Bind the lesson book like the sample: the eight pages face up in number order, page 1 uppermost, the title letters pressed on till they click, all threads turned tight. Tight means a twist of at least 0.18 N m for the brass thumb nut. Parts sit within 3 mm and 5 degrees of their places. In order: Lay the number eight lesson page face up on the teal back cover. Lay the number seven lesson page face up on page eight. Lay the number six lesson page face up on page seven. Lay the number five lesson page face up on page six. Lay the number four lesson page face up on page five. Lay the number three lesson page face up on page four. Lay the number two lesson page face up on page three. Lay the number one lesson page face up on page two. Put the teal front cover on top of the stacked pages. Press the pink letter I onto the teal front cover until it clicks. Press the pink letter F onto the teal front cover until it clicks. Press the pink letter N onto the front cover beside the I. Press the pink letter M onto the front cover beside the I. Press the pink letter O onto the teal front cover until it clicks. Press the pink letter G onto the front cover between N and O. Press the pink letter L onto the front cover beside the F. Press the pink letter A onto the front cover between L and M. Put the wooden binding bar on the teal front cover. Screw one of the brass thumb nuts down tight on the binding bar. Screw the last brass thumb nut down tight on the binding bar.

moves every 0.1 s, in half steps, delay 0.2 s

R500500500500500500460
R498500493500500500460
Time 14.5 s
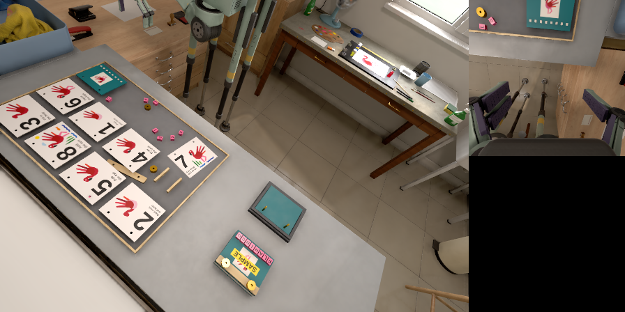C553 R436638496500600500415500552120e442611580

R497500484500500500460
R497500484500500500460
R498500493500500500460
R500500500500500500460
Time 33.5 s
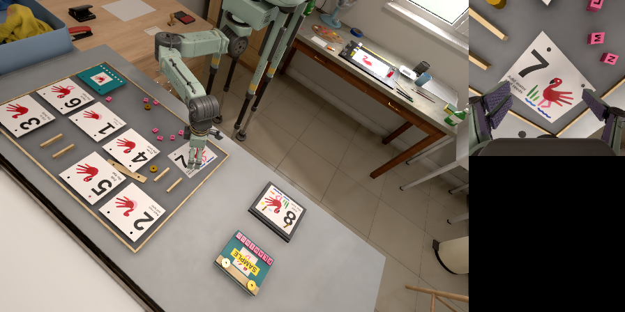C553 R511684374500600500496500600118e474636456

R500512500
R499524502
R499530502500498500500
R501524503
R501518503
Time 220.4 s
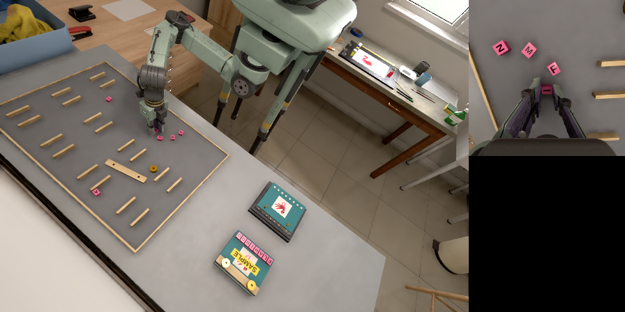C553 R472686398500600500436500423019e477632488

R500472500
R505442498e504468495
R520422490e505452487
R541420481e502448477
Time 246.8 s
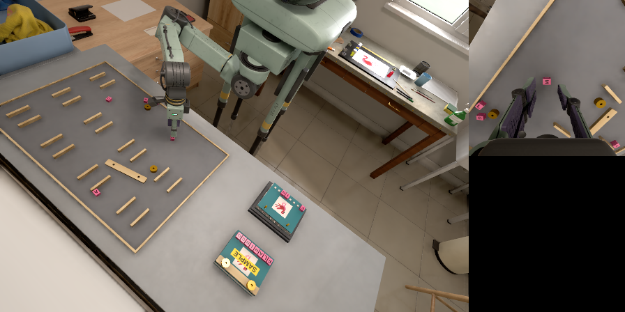C553 R489676393501600500512500401041e475627481

hold
hold
hold
R498518499500502500492
R498534499500502500489
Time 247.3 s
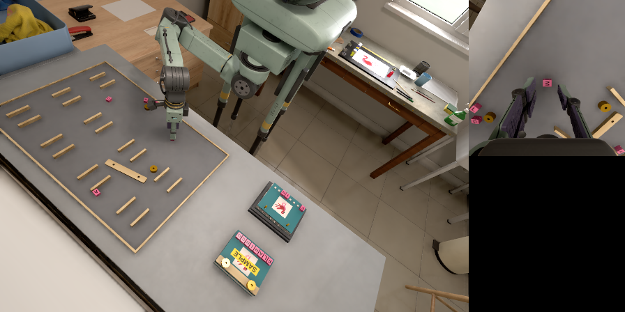C553 R489678393500600501512501401041e475627481

R501540498
R501532498
R500518500
hold
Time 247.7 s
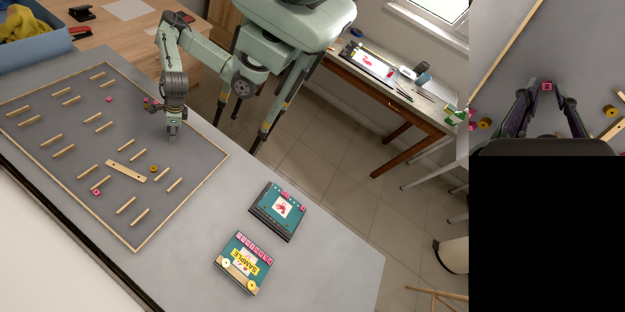C553 R489684392500600501511501401030e474631481

R500502500
R500500500500502500471e501494503
Re501494503
hold
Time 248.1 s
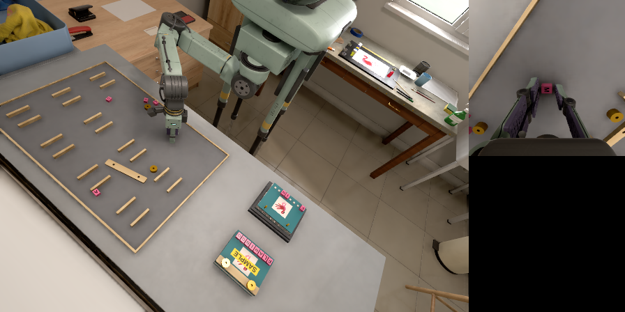C553 R489686392500600501511501401028e474631481

hold
hold
hold
hold
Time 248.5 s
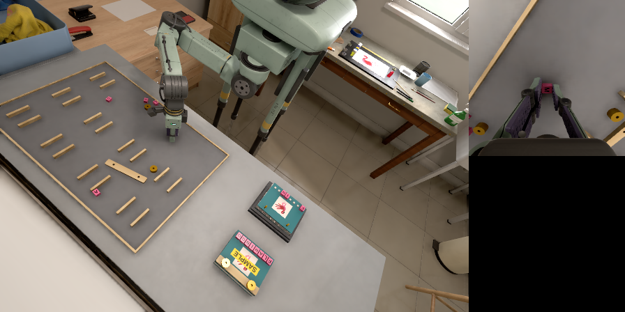C553 R489686392500600501510501401019e474631481

hold
R503474499
R505446498
R520424490500502500500e503456484
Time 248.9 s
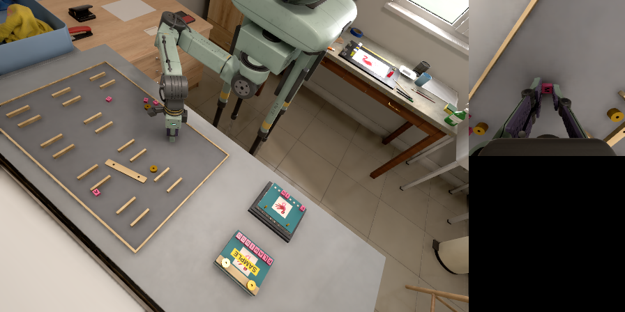C553 R489685393500600501510501401018e474630481

R539422480500506500500e502446469
R568444465500512500500e498442451
R590480455500518500500e495450430
R603498449500520500500e493452417
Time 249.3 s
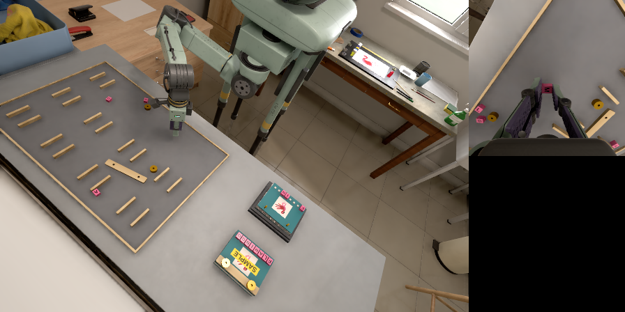C553 R497669388500600500506500400018e474620475

R603502449501520498500e489474405
R605500448499520497500e486496389
R602502451499520497500e487516381
R602502451498520499500e499504377
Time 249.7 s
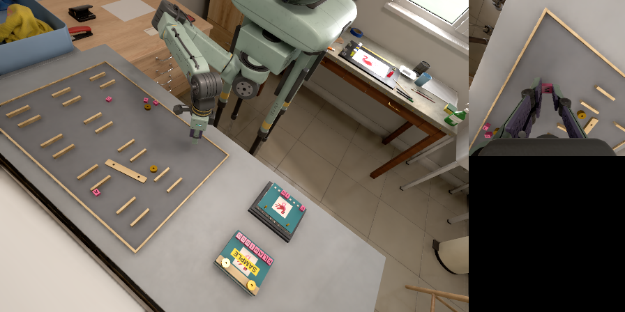C553 R516669379500600501493501400018e472613455

R602500451500520500500e509504374
R603500447500520500500e522496372
R603500447499520497500e531508371
R603500449498520499500e540498381
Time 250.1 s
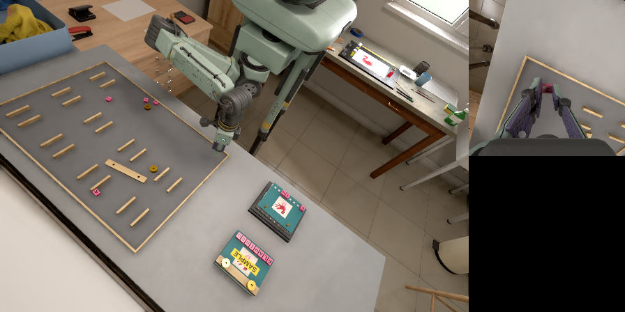C553 R537669368500600501479501402018e474614428

R603500449498522499500e551504380
R603500449498522499500e560506385
R603502449499520497500e566504396
R603500449499520497500e572514398
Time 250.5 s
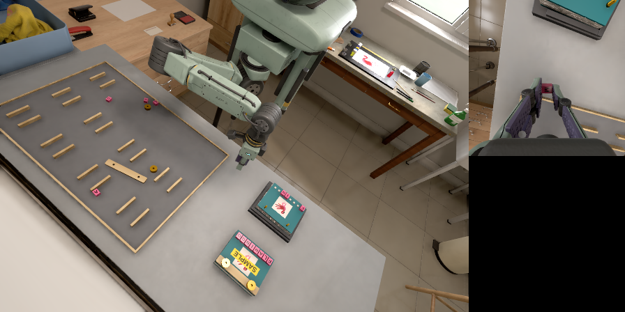C553 R561669356500600501463500407018e484614402

R603500449500520500500e578512405
R603502449500520500500e586498418
R603500449498520499500
R598498452498520499500
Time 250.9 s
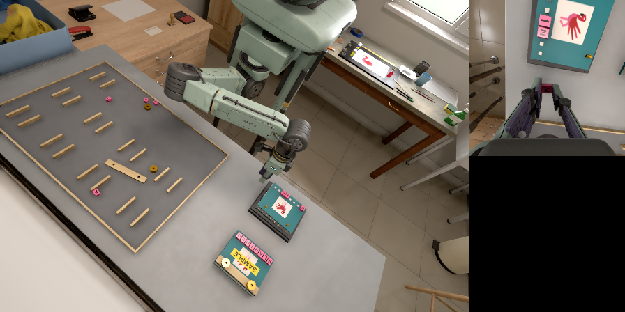C553 R580669346500600501451501413018e501615382

R593502452498518499500e588494448
R568516465498514499500e561500466
R542526479e537506479
R514522490498504499500
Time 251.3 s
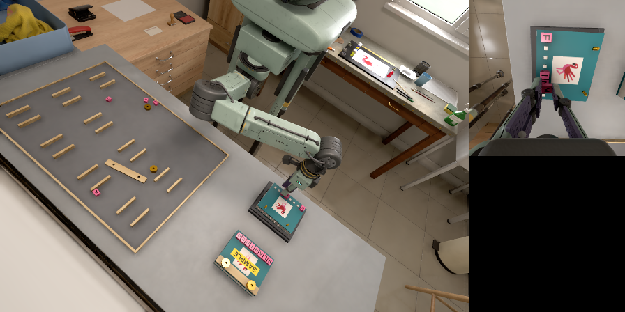C553 R600670337500600501440501420018e519614371

hold
hold
R500500500
hold
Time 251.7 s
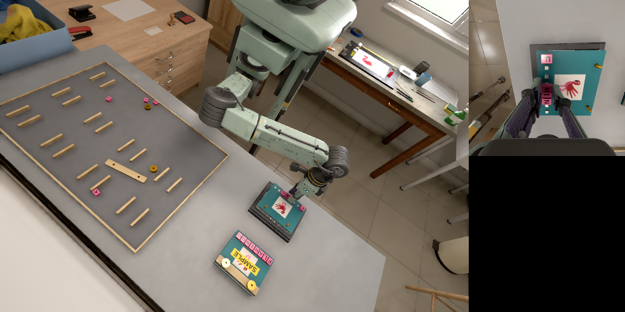C553 R604673335500600500437500422018e520615369

hold
R500508500
R502514501501498498500
R500514500
R499508497
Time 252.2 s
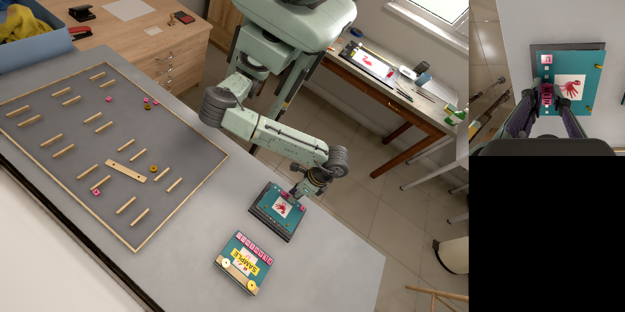C553 R604674335500600501438500422018e520616369

R499508497
R499514497
R499526497
R498534499
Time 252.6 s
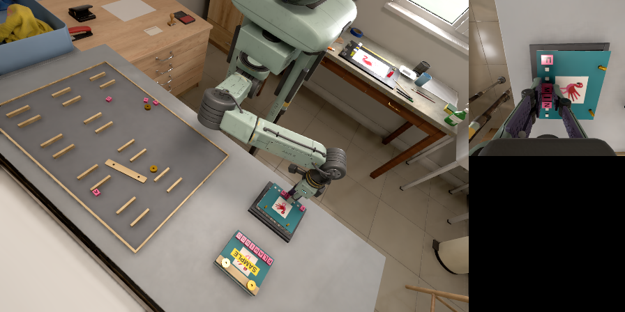C553 R604676335501600501438501421018e520617369

R499536497
hold
R499534497
hold
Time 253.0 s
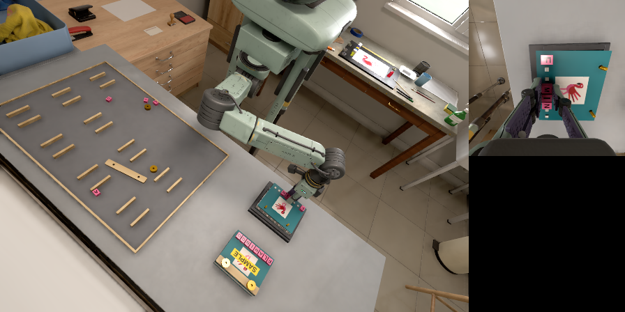C553 R604676335501600500438500422018e520618369

R499532497500500500512
R498518499
R500502500e499494502
R500490500
R500486500
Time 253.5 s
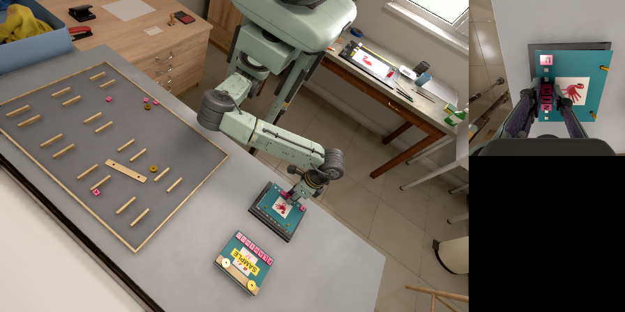C553 R604677335500600500438500422031e520617369

R492472504
R480456510500498500500
R448462526e452510521
R418478541500496500500
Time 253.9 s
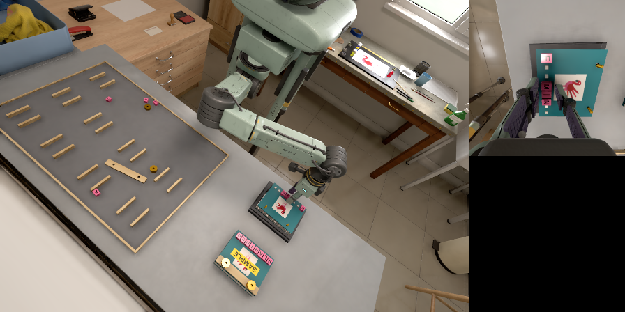C553 R602672336501600500438500421031e518615370

R398494549502496501500
R397500553502494501500
R396502554e406514573
R394504554502496501503e412514581
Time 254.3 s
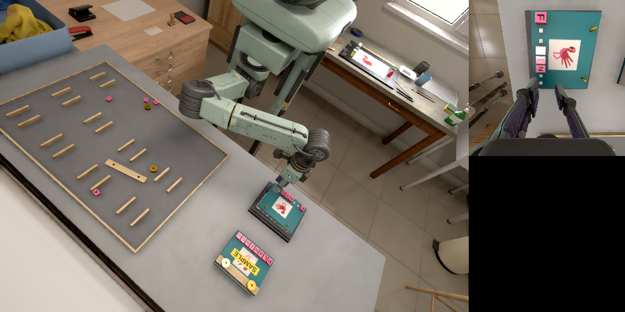C553 R581669347501600500441500419031e500619381

R394502554502494501503e416518587
R399502551e424524590
R397502553502496501500e430528596
R397504553501494503500e437516607
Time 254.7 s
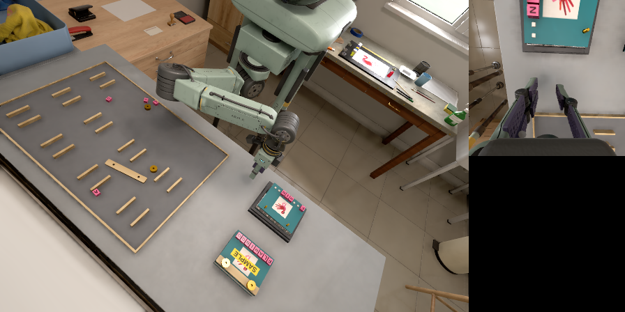C553 R562669356501600500443500418034e482623399

R397502553e443508618
R397502553502496501500e456492631
R399502551502496501500e464500632
R397502553502494501500e474504633
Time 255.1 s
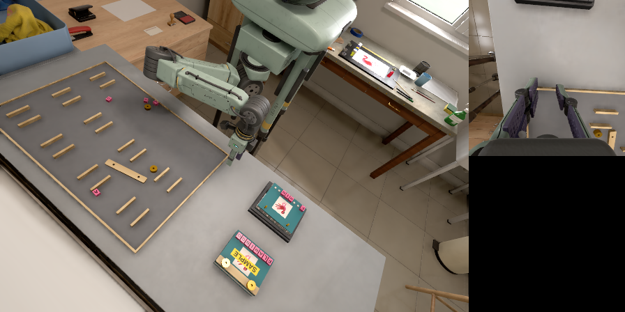C553 R541669367501600500446500416034e471625424

R397502553502494501500e485498637
R397502551500496500503e500494632
R399502551499496502500e510492627
R399502551501496503500e518492617
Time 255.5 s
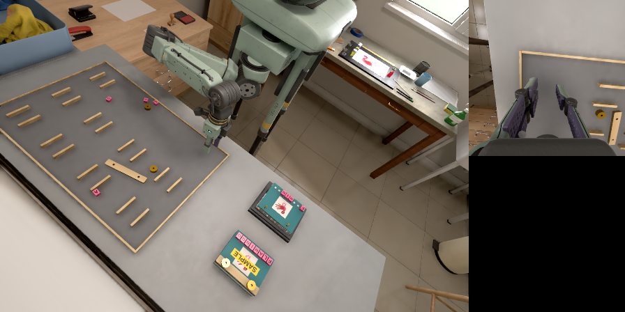C553 R519670379501600500449501414034e468626452

R397502551502496501500e520504605
R397502551502496501500e529494599
R397502551500494500500e531500587
R399500551499494502500e532498577
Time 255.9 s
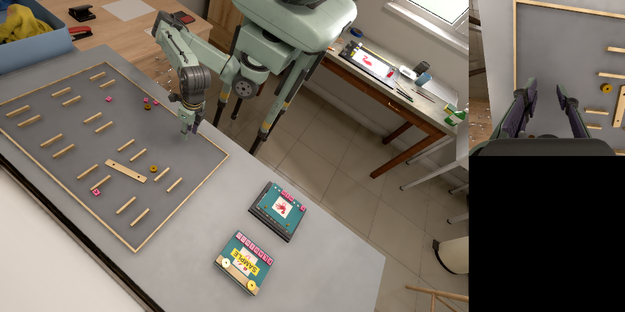C553 R495670391501600500452501412037e473625475

R397502551e529504563
R397502553501496503500e533484556
R399502551501494503500e528490546
R399500551501494503503e520502535
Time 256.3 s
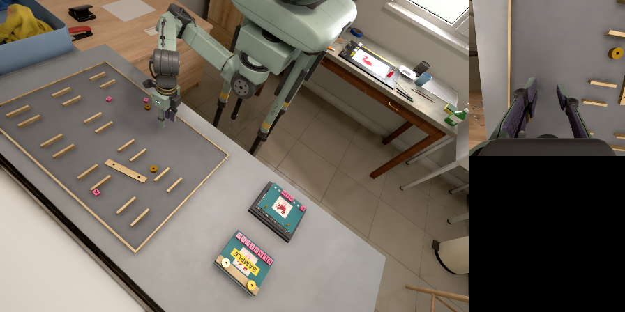C553 R476670401501600500455500411037e480625490

R398502549500496500500e512514526
R395502550500496500500e508516520
R398502549499496502500e510498514
R400502549501496503500e512478508
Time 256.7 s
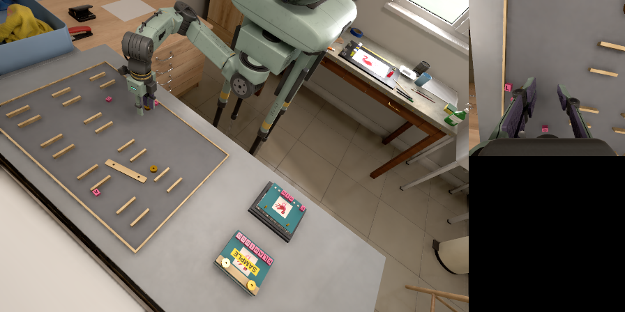C553 R455671412502600500458501409040e483627496

R397502551501494503500e504486499
R397502551e496502494
R400506548499496502500e488510487
R409512542499496502500e486512485
